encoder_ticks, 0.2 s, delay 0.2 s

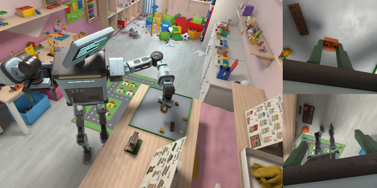R joints 141 34 -77 97 -59 115 -108, 400 -164 425, 0 0 -100, 0 -100 0, 110. L joints 72 111 -66 111 98 -75 -44, 274 591 117, -1 0 -100, -72 -69 1, 30. Torso joints 458. Base. Camera 1150 167 1081, -73 19 -65, 19 98 8
3652,2440,1167,3149,1382,3351,822,110,2864,3313,1302,3315,3163,1195,1547,30,458,0,0,2048

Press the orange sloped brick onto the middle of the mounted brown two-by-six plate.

3646,2441,1164,3152,1380,3348,821,110,2883,3238,1349,3346,3133,1127,1853,0,460,0,0,2048
